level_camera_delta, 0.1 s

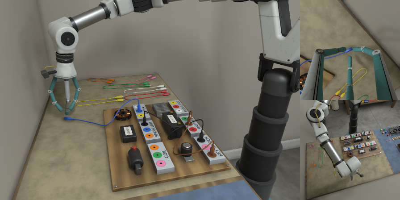R -336 434 792, -15 99 1, -44 -7 90, 28, tips 0 -22 199, 16 9 199, -19 11 199. Base. Camera 474, 0 44 90, 100 0 0

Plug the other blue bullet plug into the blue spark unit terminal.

R501504501500501500499t500500500i500501500m500500500 B500500500
